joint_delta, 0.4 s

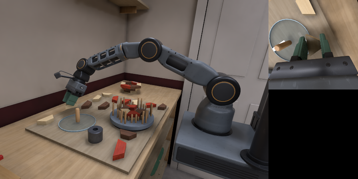R joints -6 60 55 33 55 101, 702 155 86, 19 47 -86, 93 -37 0, 33. Torso joints 526. Base. Camera 149 664 373, 37 -88 -29, -91 -40 7

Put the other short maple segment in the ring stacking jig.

R542330731508588225467 B500500500
